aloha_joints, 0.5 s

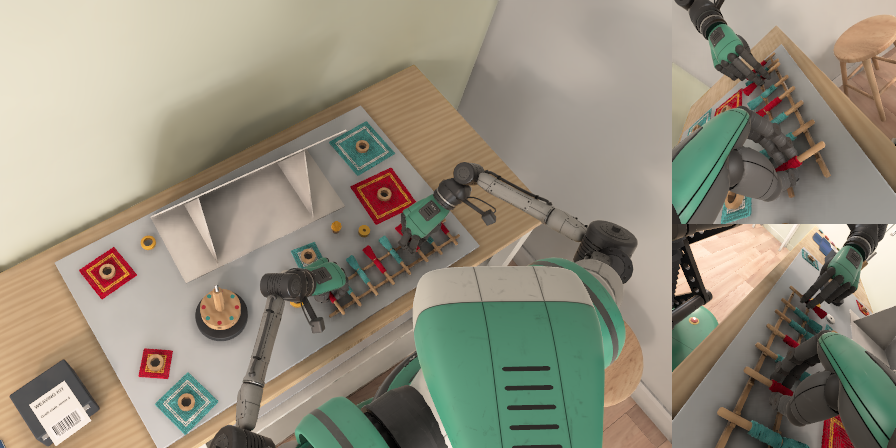R joints 16 59 -32 88 104 -71 -90, 378 -284 837, -1 11 -99, -1 99 11, 8, tips 15 34 124, 24 57 126, 6 57 125, -10 42 56, -22 41 51. L joints 28 22 -51 93 66 -63 -50, 379 -48 839, 0 -12 -99, 1 99 -12, 8, tips 15 -34 125, 24 -57 125, 6 -57 125, -10 -42 57, -22 -42 51. Torso joints 346. Base. Camera -45 374 2261, 35 -33 -88, -57 -82 8
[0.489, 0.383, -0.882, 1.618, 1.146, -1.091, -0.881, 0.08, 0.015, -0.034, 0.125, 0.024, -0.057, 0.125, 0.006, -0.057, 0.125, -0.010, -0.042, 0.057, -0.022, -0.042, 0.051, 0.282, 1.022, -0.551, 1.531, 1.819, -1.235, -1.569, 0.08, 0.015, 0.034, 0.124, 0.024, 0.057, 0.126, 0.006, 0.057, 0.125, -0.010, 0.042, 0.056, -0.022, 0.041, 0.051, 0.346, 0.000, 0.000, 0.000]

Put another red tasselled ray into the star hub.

[0.593, 0.420, -0.768, 1.644, 1.165, -1.159, -0.729, 0.00, 0.017, -0.052, 0.119, 0.022, -0.050, 0.122, 0.005, -0.047, 0.121, -0.011, -0.042, 0.057, -0.021, -0.041, 0.052, 0.254, 1.099, -0.554, 1.840, 1.643, -0.987, -0.934, 0.00, 0.017, 0.052, 0.118, 0.022, 0.047, 0.122, 0.005, 0.049, 0.121, -0.011, 0.042, 0.056, -0.021, 0.040, 0.052, 0.346, 0.000, 0.000, 0.000]
